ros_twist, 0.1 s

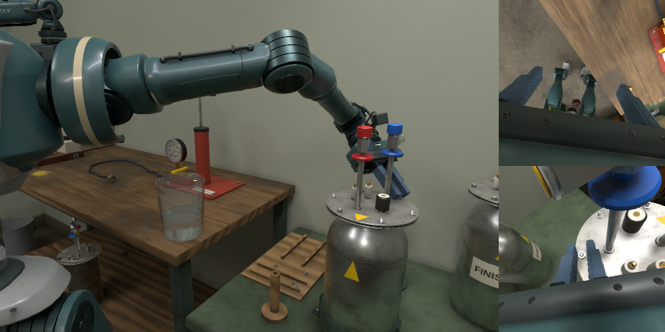R 43 -787 983, -75 -25 -61, -33 95 1, 15. L 484 27 1175, 0 0 -100, 0 -100 0, 110. Base. Camera -554 -408 1231, 95 -11 -29, -11 -99 0

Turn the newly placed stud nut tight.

right_twist: {linear: {x: 0.028, y: -0.031, z: -0.009}, angular: {x: 0.00, y: 0.00, z: 0.00}}
right_gripper: {position: 0.014}
left_twist: {linear: {x: 0.000, y: 0.000, z: 0.000}, angular: {x: 0.00, y: 0.00, z: 0.00}}
left_gripper: {position: 0.110}
cmd_vel: {linear: {x: 0.000, y: 0.000}, angular: {z: 0.00}}
